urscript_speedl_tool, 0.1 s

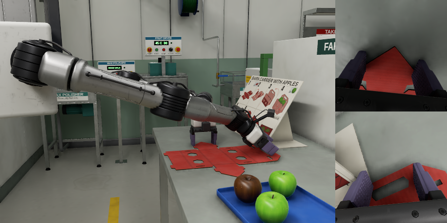R 377 326 1041, 78 62 1, -9 14 -99, 69. L 144 347 1174, 0 100 1, 99 0 16, 78. Base. Camera 1209, 0 18 98, 100 2 0

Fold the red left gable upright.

speedl(in_tool([0.000, 0.000, 0.000, 0.00, 0.00, 0.00]), a=5) # right
rq_move(65) # right
speedl(in_tool([0.000, 0.000, 0.000, 0.00, 0.00, 0.00]), a=5) # left
rq_move(53) # left
set_base([0.000, 0.000, 0.00])
